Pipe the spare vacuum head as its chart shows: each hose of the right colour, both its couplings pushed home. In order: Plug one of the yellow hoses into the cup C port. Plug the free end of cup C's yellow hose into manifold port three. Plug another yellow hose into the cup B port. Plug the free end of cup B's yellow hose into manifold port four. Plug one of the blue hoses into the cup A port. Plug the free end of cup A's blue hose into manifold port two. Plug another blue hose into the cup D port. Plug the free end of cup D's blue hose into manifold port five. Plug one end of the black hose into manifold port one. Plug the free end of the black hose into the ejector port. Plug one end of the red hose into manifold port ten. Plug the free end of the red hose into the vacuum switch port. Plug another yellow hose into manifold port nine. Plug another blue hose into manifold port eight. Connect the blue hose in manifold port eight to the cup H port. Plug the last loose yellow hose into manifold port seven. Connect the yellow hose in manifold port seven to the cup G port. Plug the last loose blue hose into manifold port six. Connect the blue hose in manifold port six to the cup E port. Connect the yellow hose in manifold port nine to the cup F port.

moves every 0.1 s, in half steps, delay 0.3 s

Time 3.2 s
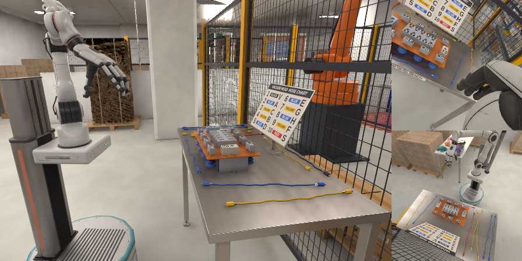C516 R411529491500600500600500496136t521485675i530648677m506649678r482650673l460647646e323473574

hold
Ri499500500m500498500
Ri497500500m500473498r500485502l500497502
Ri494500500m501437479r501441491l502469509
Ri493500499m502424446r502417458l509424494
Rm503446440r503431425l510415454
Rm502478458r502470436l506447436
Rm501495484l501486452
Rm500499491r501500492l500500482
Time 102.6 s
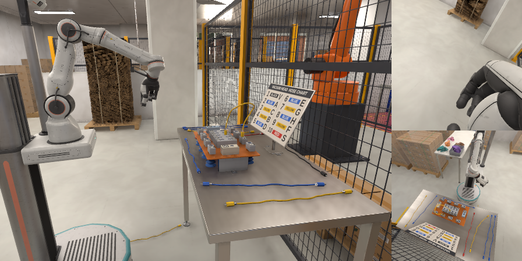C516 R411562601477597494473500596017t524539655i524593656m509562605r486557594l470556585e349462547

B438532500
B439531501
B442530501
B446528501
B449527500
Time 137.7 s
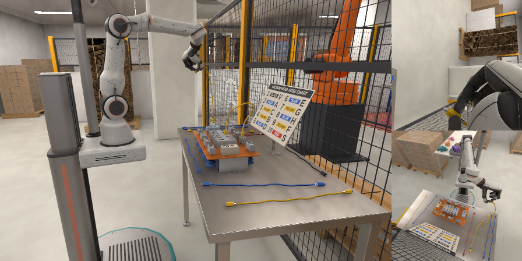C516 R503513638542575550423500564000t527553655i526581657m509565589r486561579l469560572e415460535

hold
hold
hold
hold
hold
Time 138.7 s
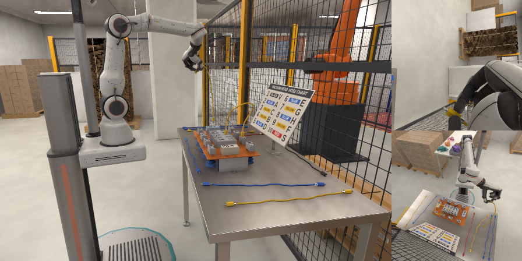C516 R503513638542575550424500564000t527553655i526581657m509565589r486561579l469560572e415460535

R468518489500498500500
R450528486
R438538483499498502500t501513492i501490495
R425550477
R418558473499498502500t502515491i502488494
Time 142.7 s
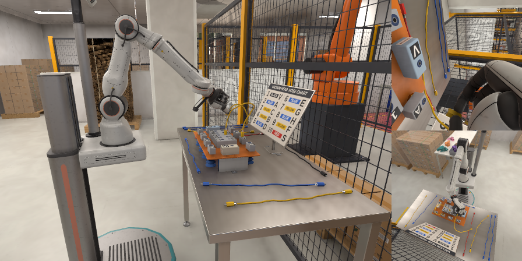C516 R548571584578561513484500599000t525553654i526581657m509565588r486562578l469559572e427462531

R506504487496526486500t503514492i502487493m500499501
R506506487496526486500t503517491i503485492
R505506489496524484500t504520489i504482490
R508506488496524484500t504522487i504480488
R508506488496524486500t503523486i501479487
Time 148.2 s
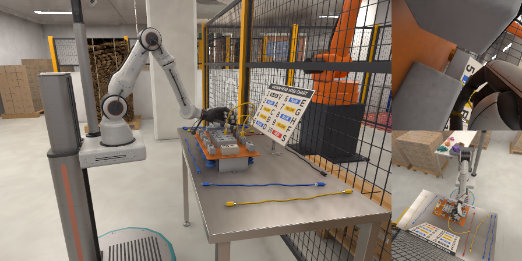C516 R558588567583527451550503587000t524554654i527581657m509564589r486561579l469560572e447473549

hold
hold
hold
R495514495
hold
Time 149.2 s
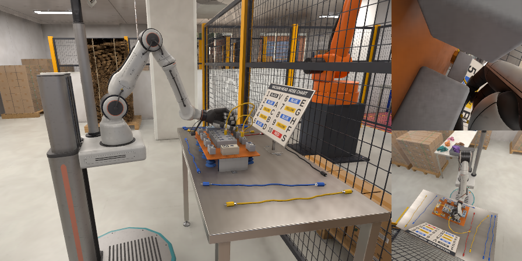C516 R558590567583528451550503587000t524554654i527581657m509564589r486561579l469560572e448474549

R501490498
hold
hold
hold
hold
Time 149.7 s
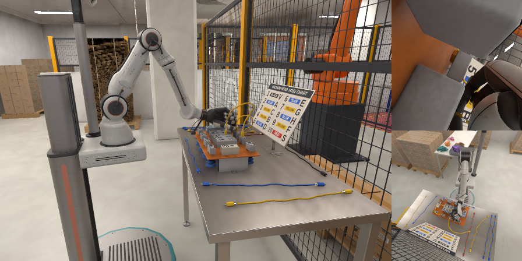C516 R558589567582529451550504586000t525554654i527581657m509564589r486561579l469560572e447473548

hold
R495500496
R493506494
R493510494
R495514495
R493514494
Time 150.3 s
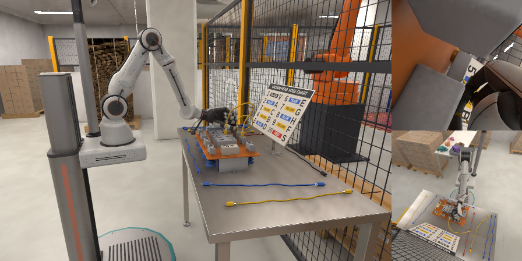C516 R558589567583528451550503586000t525554654i527581657m509564589r486561579l469560572e447473549

R491512493
R493512494
hold
hold
R497504495t501511495i501488494
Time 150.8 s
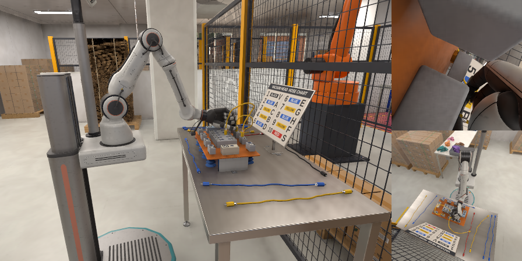C516 R558589567583527451550503587000t524554654i527581657m509564589r486561579l469560572e448474549

R501498498t500499500i500499500
R501496498i500501500
Rt500499500i501502500
Rt500498500i500503500
R499498498t500497500i500503500
R488498505t500490501i499509500m500499506r500498505l501498505
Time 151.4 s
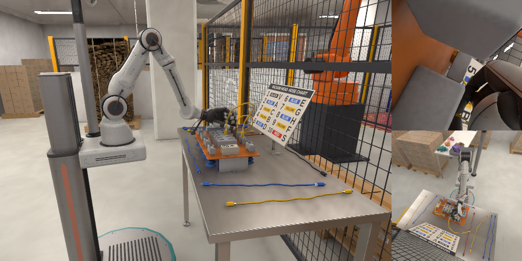C516 R558589568582528451550504586000t525552655i526581657m509564589r486561579l469560572e447473549

R476496512t499488500i498510499m500499508l500498504
R467490516502500501500t500492500i498507500m500500508r500497509l501497508
R464484519505498504500m500500508r500499506l501499505
R467474530516490511500m500499507r500500505l501500505
R472472540528484518500m500499506r500500503l501500502
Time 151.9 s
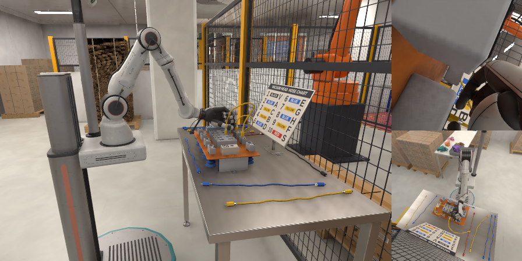C516 R554588570582529451550503587016t524540655i525593656m509563597r486559585l469557577e444472549

R482472557536478527500r500500503l500500502
R488480573539476532500l500500502
R498488582536478535500r500499502l500500502
R507496585533482536500r500499502
R516504577530486535500l501499501
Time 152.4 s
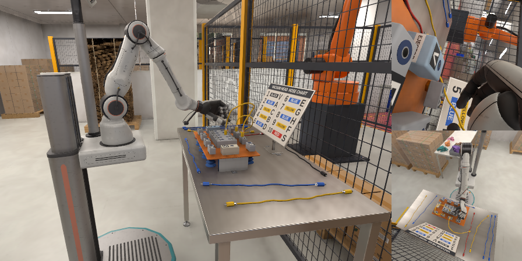C516 R548583585581553474537489592016t524540655i524593657m509562605r486558592l469556583e432465542

R520510570526490532500l501499501
R522514562524494532500
R524518556520496531500
R524522546519500530500
R526526541517502528500
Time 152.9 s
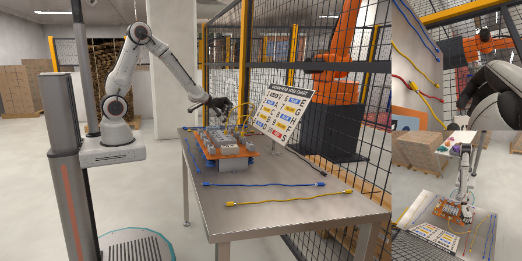C516 R551586608561579498533476591016t524540655i524593657m509562605r486557594l470555585e438468545

R526528532515504527500
R525530528513506527500
R525532522513508527500
R524534517511510526500
R521534512509512525500
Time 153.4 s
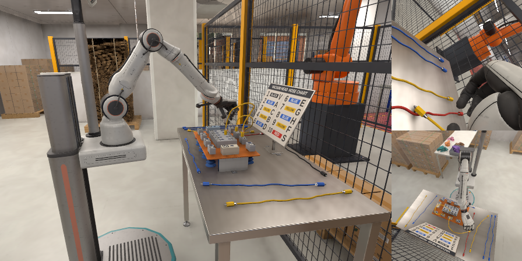C516 R556595620538592508542475587016t524540655i524593657m509562605r486557594l470555585e451476550

R516532509506512522500
R511524505505508518500
R510516503503506511500
R505510497502504507500
Rt499499500
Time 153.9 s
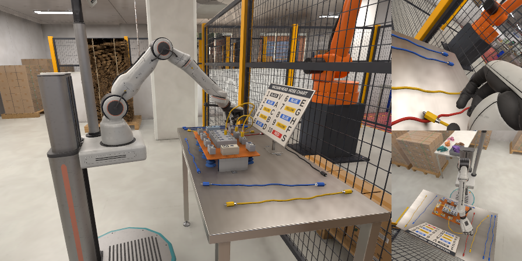C516 R560604624517598512556481581016t525541655i524593657m509562605r486557594l470555585e460484553

Rt498498500
hold
R501500496501500498500t498497501
R498502499495504496500t497497501
R496506505490506493500t497497501
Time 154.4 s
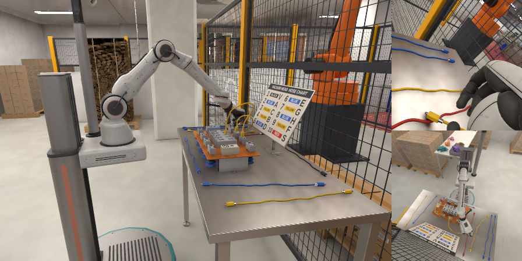C516 R561605625514598512558482579014t525542654i524593657m509562605r486557594l470555585e462486553

R493508509486508492500t498496501
R493508510482510491500
R493506509483510493500t501500500
R496502507489508495500t501502500
R499500504493504496500
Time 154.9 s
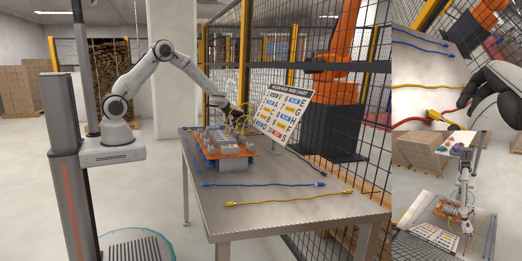C516 R560608625519598500563488577018t523538655i524593657m509562605r486557594l470555585e459485557

R497500503495502496500
R498500501495502496500
R498500501
R498500499496502499500
R497502497
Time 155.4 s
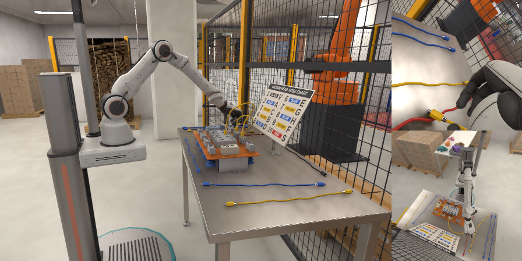C516 R560609627522597493566491575016t524540655i524593657m509562605r486557594l470555585e458485560

hold
hold
hold
R499500498
hold
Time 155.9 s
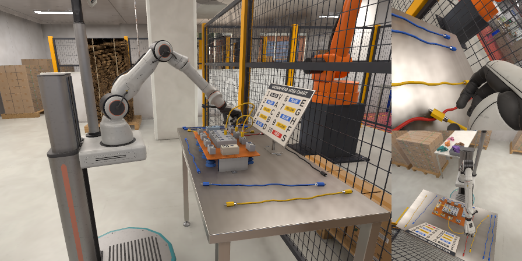C516 R560609627523597491566491575016t524540655i524593657m509562605r486557594l470555585e458485561

R499500498499500498500
R499500498
hold
hold
hold
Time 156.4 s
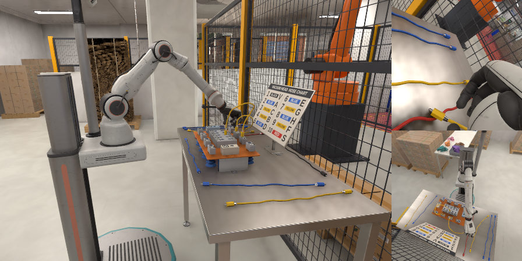C516 R560610627524597491566491575016t524540655i524593657m509562605r486557594l470555585e457486561

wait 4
R500500500502504507500
R499506502506510514500
R501516504509512521500
R500524508508514523500
R500530506507510519500
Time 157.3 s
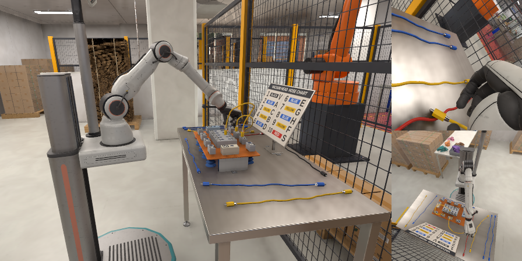C516 R560611627518598492569493572016t524540655i524593657m509562605r486557594l470555585e459487561

R499532504504506509500
R500526500
R498520499
R499508498502500499500
hold
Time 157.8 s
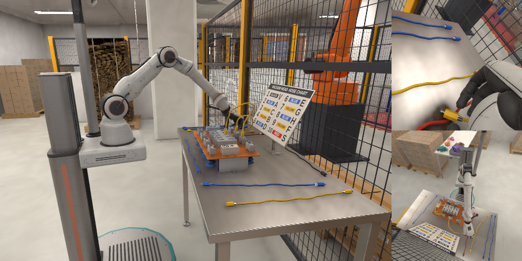C516 R559619629504600495575501566016t524540655i524593657m509562605r486557594l470555585e464493563

hold
hold
Rt500502500i500497500
Rt501504500i501495500
Ri501495500
Rt500504499i500494499
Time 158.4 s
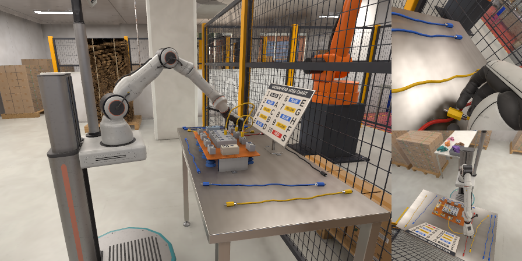C516 R559621629504600496575499566016t524540655i524593657m509562605r486557594l470555585e464494563

Ri500495500
Rt500502500i501495500
Rt500503500i500495500
Rt500503500i500495500
Rt500504500i500495500
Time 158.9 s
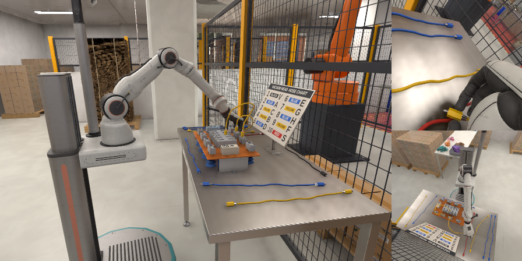C516 R559621629504600496575500566006t524546655i525585657m509562605r486557594l470555585e464494563

Rt500504500i500499500
Rt500500499i500498499
Rt501502498i501496497m500500498r500500498l500500498
Rt501504497i501494496m500499495r500500496l501500496
Rt501505498i501494497r500500496l501501496
